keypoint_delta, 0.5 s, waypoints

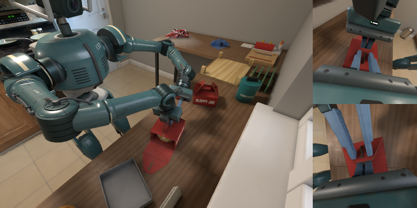R 52 502 456, 14 95 28, 89 -1 -45, 4. L 66 465 483, -40 51 -77, -89 0 46, 22. Base. Camera 583, -1 65 76, 100 2 0

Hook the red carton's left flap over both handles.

R500498501487500505514500492 L504492507503499498495499502 B500500500
